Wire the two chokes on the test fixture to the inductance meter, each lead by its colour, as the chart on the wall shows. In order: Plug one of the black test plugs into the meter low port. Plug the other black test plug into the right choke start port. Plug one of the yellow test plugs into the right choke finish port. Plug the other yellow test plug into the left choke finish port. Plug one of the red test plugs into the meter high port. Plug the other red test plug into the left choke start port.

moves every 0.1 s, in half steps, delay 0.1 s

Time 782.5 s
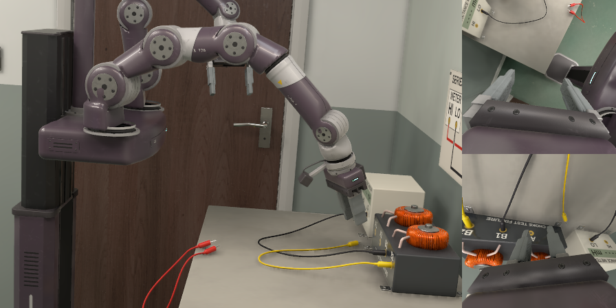C512 R581617653536592517456500590034e506522651 L504562744512594467403504476094e438471758

R505536580503474497500
R502532556501484497500
R501522532502490499500
R501510517
R499504509
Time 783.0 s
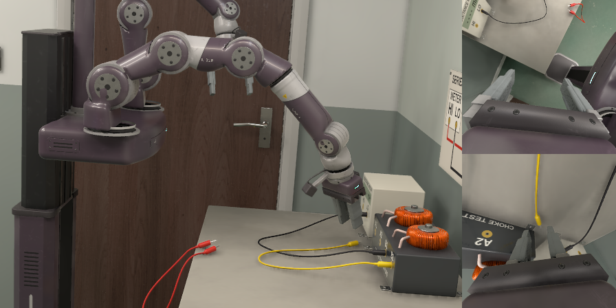C512 R583625671532591526439499579034e509530659 L504562744513594467403504476094e438471758

hold
hold
R498500501499498498500
R501516502499496498500
R506532504499494498500
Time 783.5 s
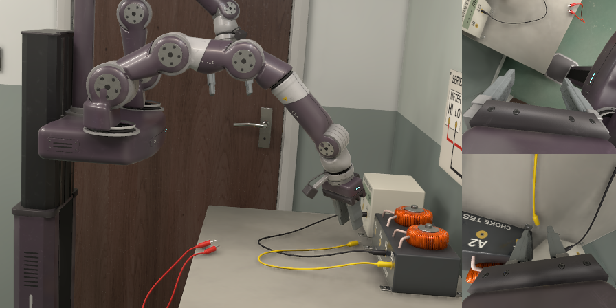C512 R583626673532591526438499578034e510531659 L504562744513594467403504476094e438471758

R510546504499494498500
R509550505499496498500
R503540503
R500524500
R498512501
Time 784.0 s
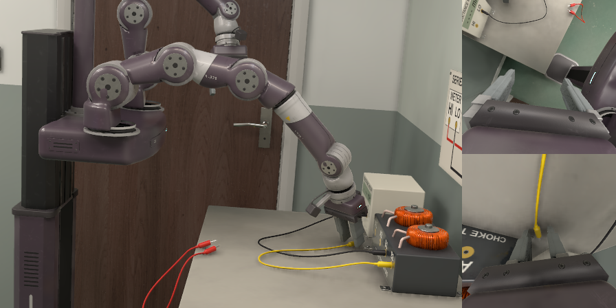C512 R585638674532591527434500576034e512543660 L504562744513594467403504476094e438471758

R497508499500500500466
hold
hold
hold
hold
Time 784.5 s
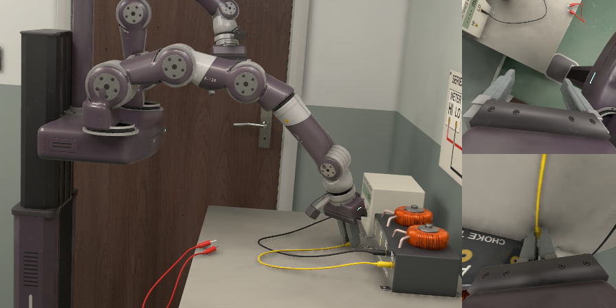C512 R585638674532591528434500575011e512544659 L503562744513594467403505476094e438471758

hold
R500504500499500498510
R498498501499500498507
R495498498
R494500496
hold
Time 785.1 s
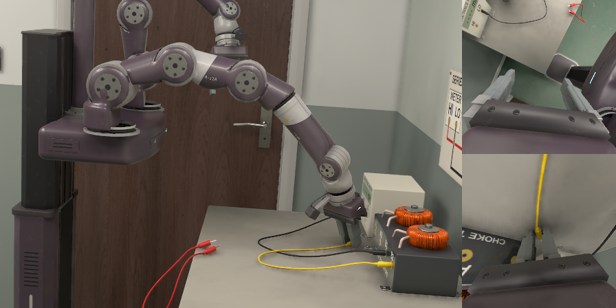C512 R585638674533590528434500575018e512543660 L504562744512594467403504476094e438471758

R495502498
R495504498
hold
hold
R495504498499498503482
hold
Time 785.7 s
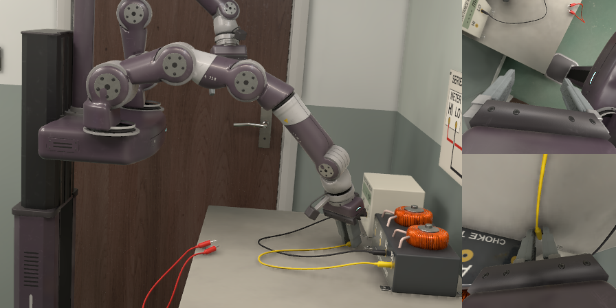C512 R585638674533590528434501576018e512543659 L504562744513594467403505476094e438471758

R495504498500500500500
hold
hold
hold
hold
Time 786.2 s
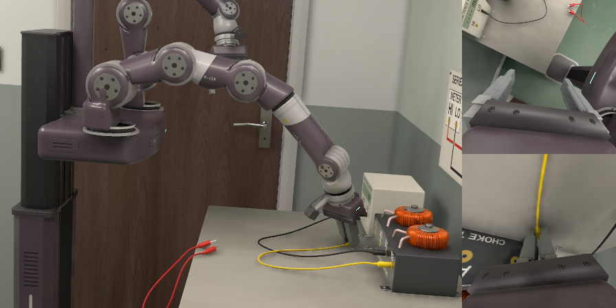C512 R584638674533590528434500575011e512543659 L504562744513594467403504476094e438471758

R497476497500504500500
R494446492500510500500
R486426471498528501500
R470426445497548503500
R461446423497560503500
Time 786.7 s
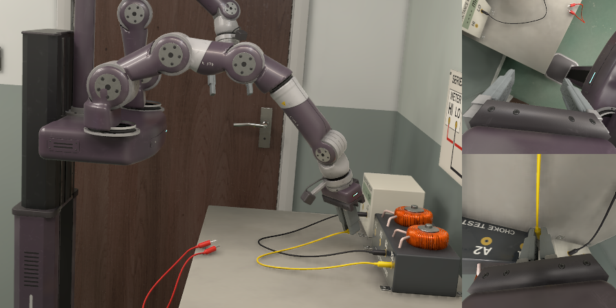C512 R582627669536590522447500585011e510533659 L504562744512594467403504476094e438471758

R460476410499566503500
R485508417499562498500
R511526434500554496500
R529526462500536496500
R535514485499518498500
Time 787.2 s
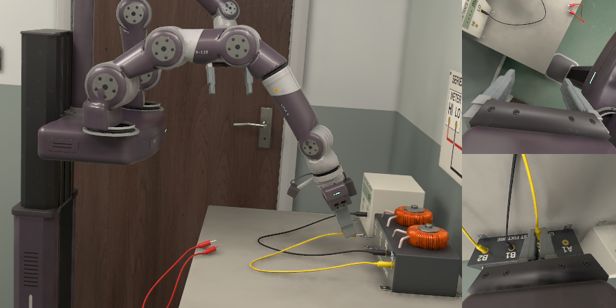C512 R579626649543590501498500600011e507523654 L504562744513594467403505476094e438471758

R524504496
R511498500499502498500
R503496501
hold
R500498500
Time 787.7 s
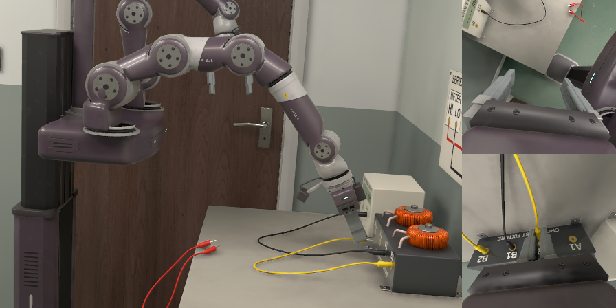C512 R584628648544590498503500600011e510528654 L504562744513594467403505476094e438471758

hold
hold
hold
R503500501
R509500501
R513500499
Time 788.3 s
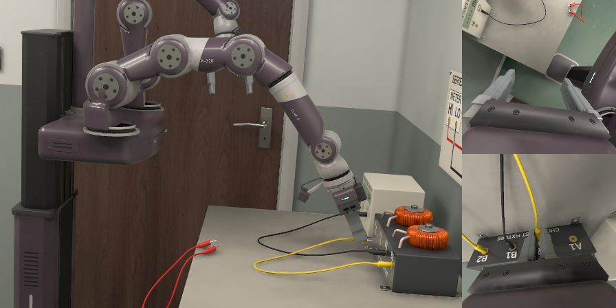C512 R585628648544590498503500600011e510528655 L504562744513594467403505476094e438471758

R513500499
R513498499
R511498500
R511498500
R512496502
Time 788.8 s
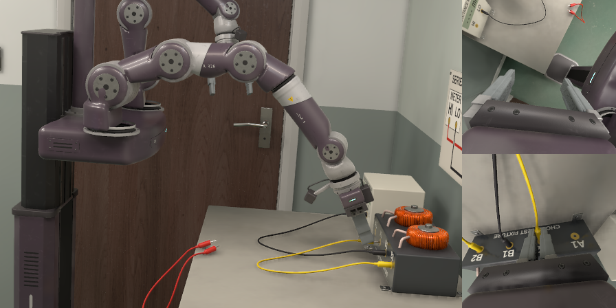C512 R589628648543590498503500600011e511532654 L504562744513594467403504476094e438471758

R509496501
hold
R506496500501500497500
R506496500
hold
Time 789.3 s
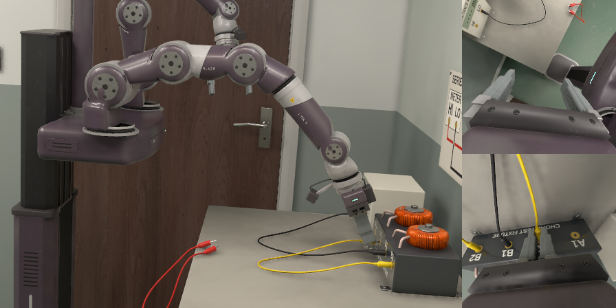C512 R590628648542591499503500600011e512533654 L504562744513594467403505476094e438471758

hold
R513496501500500496500
R522496500500500494500
R526496500499500492500
R526494500499500492500
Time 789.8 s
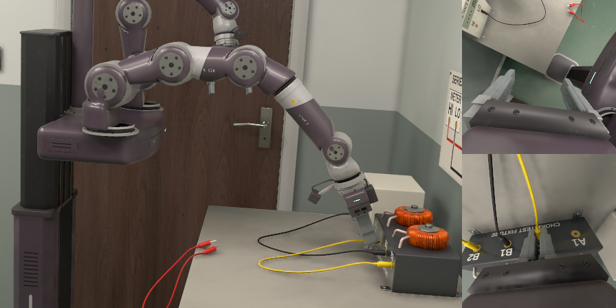C512 R591628648543590499503500600011e512534654 L503562744513594467403505476094e438471758

R530494500499500492500
R537492500500500489500
R543492499
R547492498499500487500
R543492499
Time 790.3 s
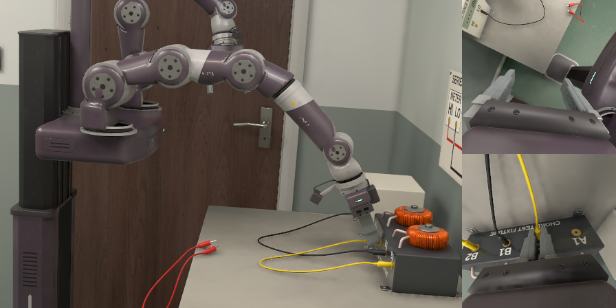C512 R592628648544590499503500600011e512537654 L502562744513594467403505476094e438471758

R539492499
R530494498501500491500
R519494499500500494500
R504496500499500498500
R492498501499500503500
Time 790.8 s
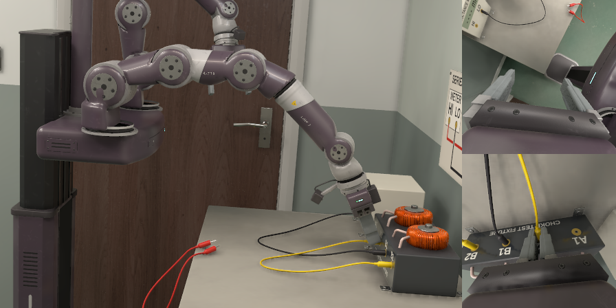C512 R592628648543590499503500600011e513537654 L503562744513594467403505476094e439471758

R490498502
hold
hold
hold
hold
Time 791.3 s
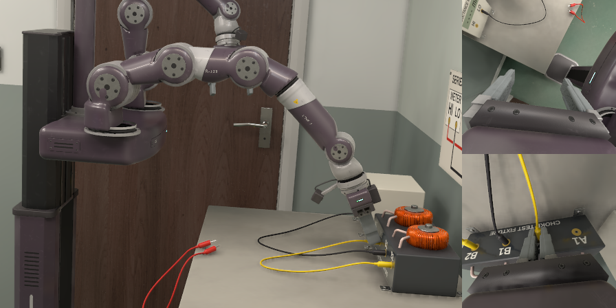C512 R592628648543590498504500600011e512534655 L504562744512594467403504476094e438471758

hold
R496496500500500500500
hold
hold
hold
R496496500500500500517 L497512477503506497460
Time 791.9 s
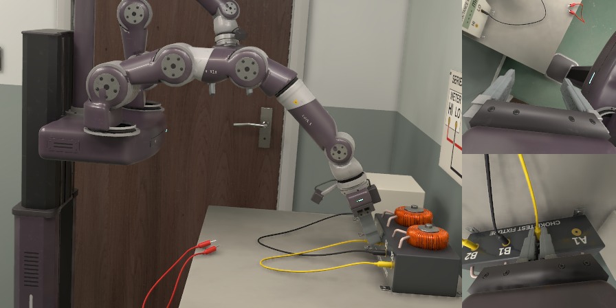C512 R592628648543590498503500600011e512535655 L504562744513594467403504476094e438471758

R491494499500500500523 L498526449504512494460
R472478501501500502500 L499538426508520492460
R454460498 L501550410512530488480
R433446485501498502500 L503554403515536485500
R416440470501494502500 L502554402515542485500
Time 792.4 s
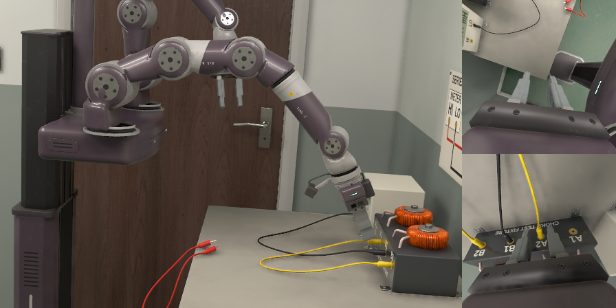C512 R587624648543590499503500600034e510527654 L505571729513595472401511492034e445472757

R408448452500486504500 L499556399517546484500
R406462436500478504500 L494558398519550483500
R408476426502470504500 L492558399519552483500
R410486425502466504500 L491560402520552485500
R407492428502464504500 L488562405521554487500
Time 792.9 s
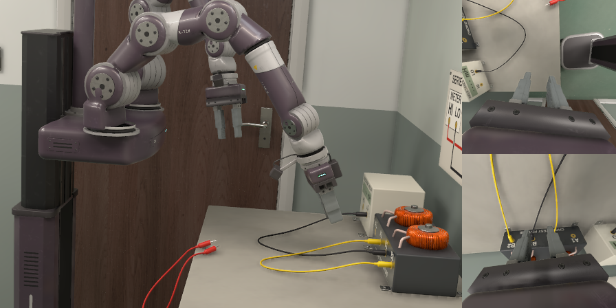C512 R564612633541591506487500599034e495509644 L505587702517597484410522537034e462477740

R402496433503462501500 L483564407521554489500
R398500439502460499500 L475564411520554491500
R396504444502460499500 L470566413521552493500
R393506447503462497500 L468568414521550493500
R394508449503466497500 L469568415519546494500
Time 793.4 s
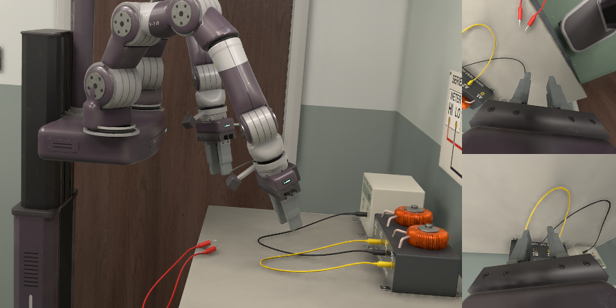C512 R538612615537591521453499588034e481507629 L501605677520598497442515580034e467492714

R397510452503470497500 L470568419516540496500
R402512459503474497500 L470566424514534498500
R422510470501482497500 L475552437511526500500
R443506478502490499500 L481538454506518500500
R470502491501494502500 L488524472502510499500
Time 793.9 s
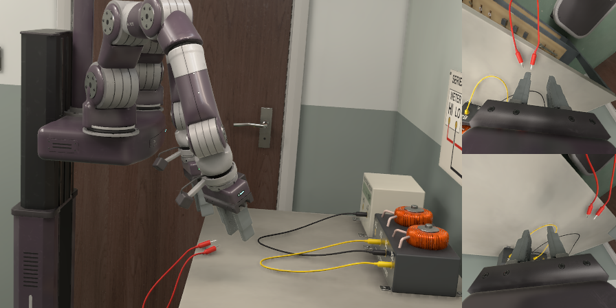C512 R513615601534588532432500574034e468509618 L493622655523597506472501596034e464513694

L495512487499506498500
L497504497
R497498503500500500500
R496498502
hold
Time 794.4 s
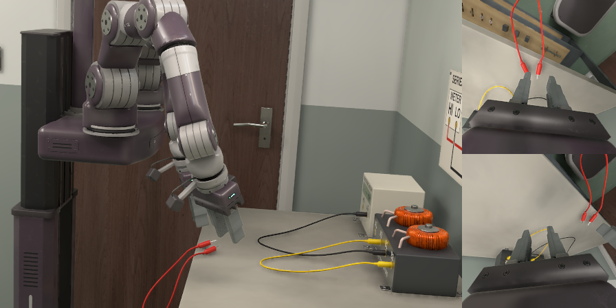C512 R509615600533588533430499572034e466510616 L492626651524597505478500597034e463517690

hold
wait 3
R499498503 L499498503
R502498504 L500496504
hold
hold
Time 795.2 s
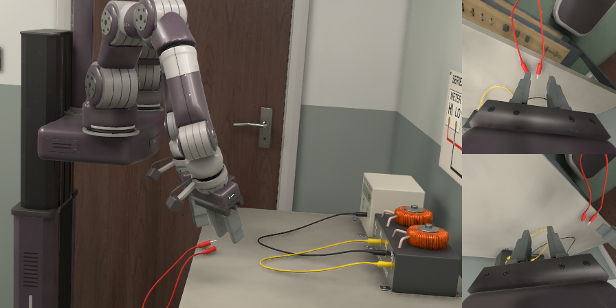C512 R510615600533588533430499572034e466510616 L492626651524597505478500597034e463517691

hold
L506518504501500502486
L513540505
L515552505
L510556504
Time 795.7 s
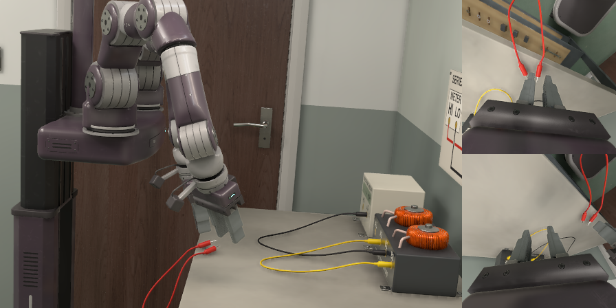C512 R510615600533588533430499572034e466510616 L494632652523597506478499597020e465521690

L504546505
L499530503
L498514501
hold
L499504503500500500480
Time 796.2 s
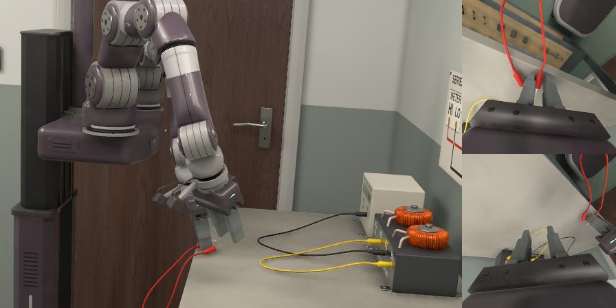C512 R510615600533588533430499572034e466510616 L495640652523597506478500597020e467529687

R498498501
hold
hold
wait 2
L505486513
L513470525
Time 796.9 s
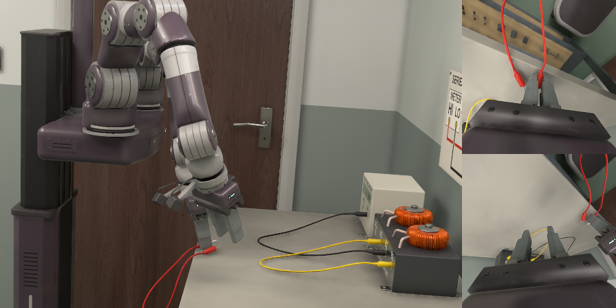C512 R509615600533588533430499572034e466510616 L495640652523597506478500597011e467529687

L528466540
L539476557
L544488564
R498498505498500501500 L547496565
R491502521494500502500 L549498566502494495500
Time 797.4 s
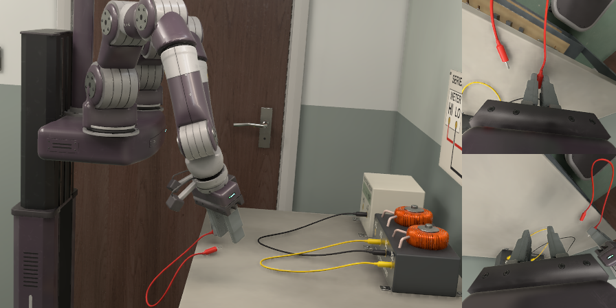C512 R510615600533588533430499572034e466510616 L504635664523597505478500597011e473521694

R484508539488500507500 L548498569504488490500
R479510552483502511500 L548496569506486484500
R476510562479502513500 L548496569507484482500
R475512565481500512500 L550500568505484481500
R475512565485500511500 L549504566506486482500
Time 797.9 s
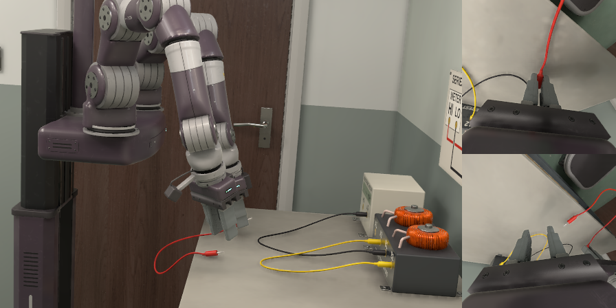C512 R506618611526594522431503573034e467505625 L517635682531594512468499595011e480519701

R478514566 L544512558503490488500e526514515
R480514567502500499500 L535520546501494493500
R482516571510498494500 L521520530500498496500
R483514572518498490500e485516517 L508512514501500497510
R482514566517500489500 L500504506501500497507
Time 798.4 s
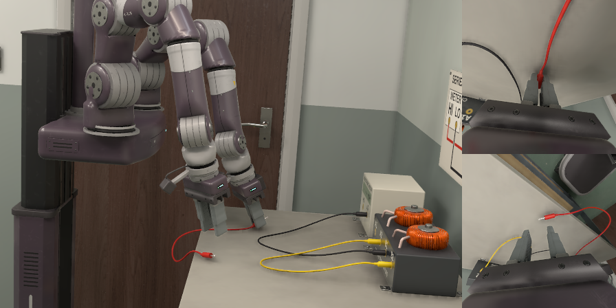C512 R500623629524595518431504572034e466504636 L528639696538591517461500592011e487523706

R485516556515500489500
R491510541510498494500 L501502502
R494504522506498498500 L501508502
R498502510504500498500
hold
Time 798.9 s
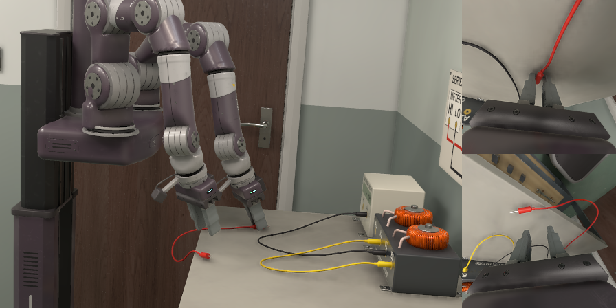C512 R497626642530591529430500572034e463509640 L528640696539591517461500592018e487524706

hold
L499508503501500502482
R499498503
L500508504
hold
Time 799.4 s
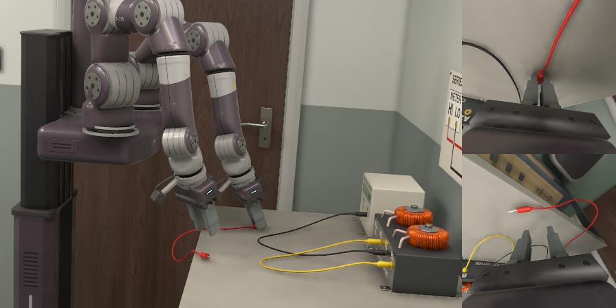C512 R497626642531591529431500572034e462509639 L528640696539591517461499592011e487524706

hold
L500508504500500500500
hold
hold
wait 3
R503500501
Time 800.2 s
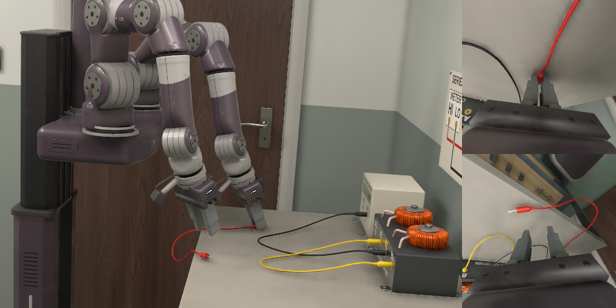C512 R497626642531591529431500572034e462509639 L528640696539591517461500592011e487524706

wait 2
R499498503
hold
R498498501496508506500 L500506504500500500510
R495500498492520516500 L500504504500500500507
R491500493486536523500 L500502504
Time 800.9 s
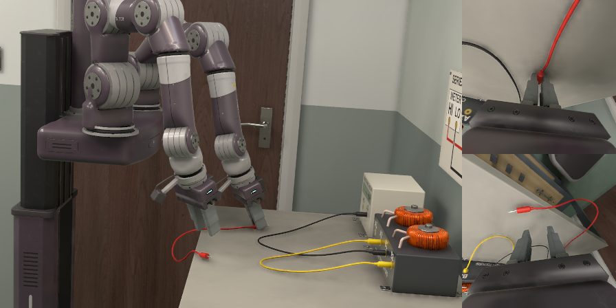C512 R497626642530591528432500574034e463508640 L528640696539591517461500592016e487524706

R489500489479550526500 L500500504
R489500489473560522500 L494500502
R489500489471566514500 L487498499
R490498491476560504500 L484500498
R492496492481550495500 L488502498
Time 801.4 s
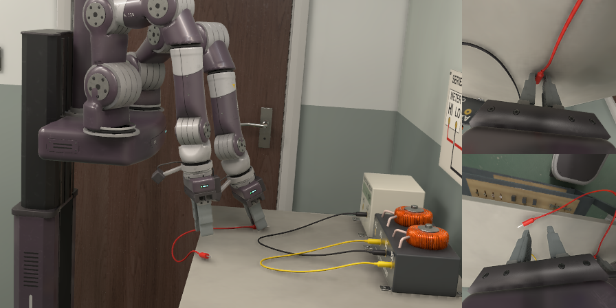C512 R495627639517598498475506597034e466504649 L528640696539591517461500592018e486524706

R493498494485542491500e477508529 L494506500500500500482
R498498494488540488500e494504518
R502498495490540482500e503500512
R502496495493542479500e502502510 L497506499499500503500
R498496496496546476500e500504511
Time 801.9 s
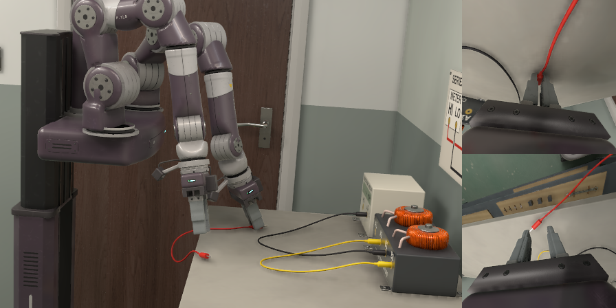C512 R494627637520595477518519596034e463506656 L526640696539590517460500592011e486524706

R498496496500550470500
R499496498503554466500
R497498499505546472500
R499498498508532477500
R497498499506520484500e506500498
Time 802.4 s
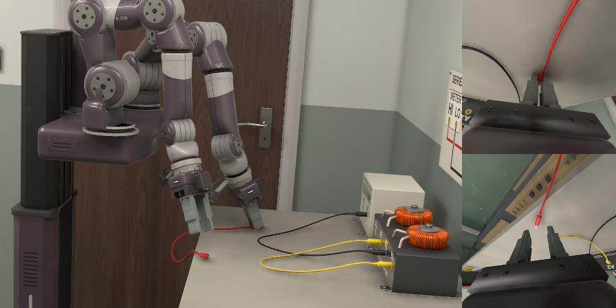C512 R494626636531589466562508578034e462507658 L526640696539590517460500592011e486524705

R497498499503512492500
R500500500501506497500
hold
hold
hold
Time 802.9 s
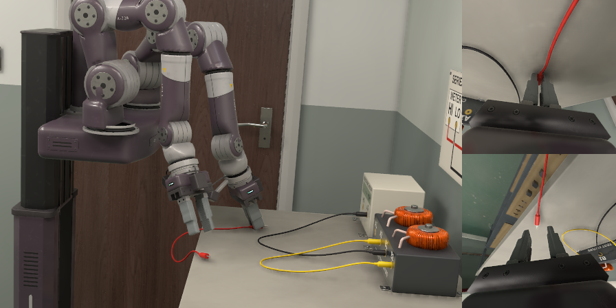C512 R494626636534587465571500571034e463508658 L526640696539590517460500592011e486524705

hold
R497498499
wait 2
R503516497500506500491e526516495
R508534492499512498500e549532492
R510546492499514498500e555544492 L498506501
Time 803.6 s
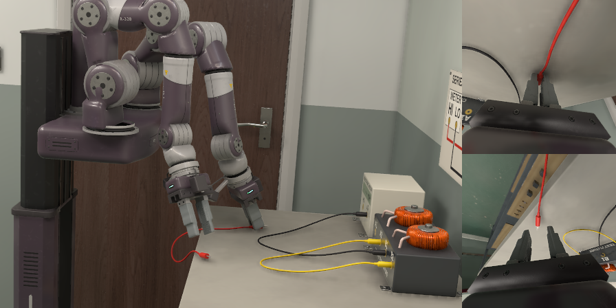C512 R494629635533587464573500569034e465509657 L526640696539590517460500592011e486524705

R506548493497512499500
R501538497e535540496
R498524501e524526494 Le506506498
R497512503e511512495
hold
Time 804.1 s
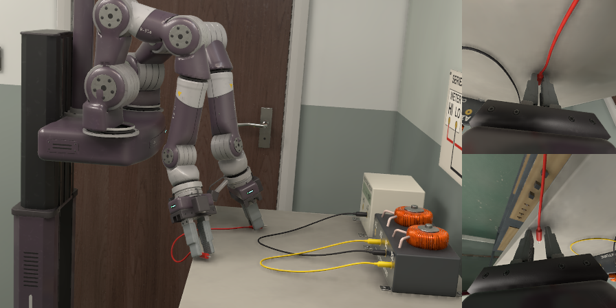C512 R495639633531587461577501563025e476520656 L526640696539590517460500592011e486524705

R499500503500500500475
hold
hold
hold
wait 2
L500478504
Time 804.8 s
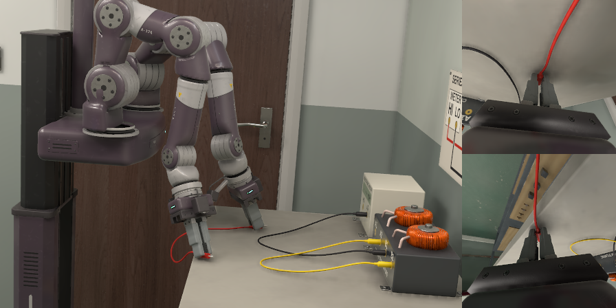C512 R495639634532587461577500563011e477520656 L526640696539590517460500592011e486524705

R500496500 L506448508501502502500
R503476501500500496500 L526428520500508500500
R509452505501500493500e491458499 L544424533500512500500e502464525
R527434517508496494500 L566442548500516500500
R553430528518492497500 L584464560499520503500
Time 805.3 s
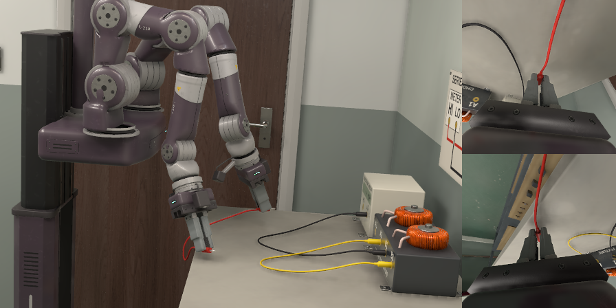C512 R496634634534586462577498564011e475515656 L532627699540591515466499594011e486513712

R576450542526484506500 L589480562500520500500
R595472551534478514500 L593482561499522498500
R601488555539474520500 L592484559499524498500
R599490556538468523500 L591490557502522499500
R598486557533462523500 L593504550501520497500
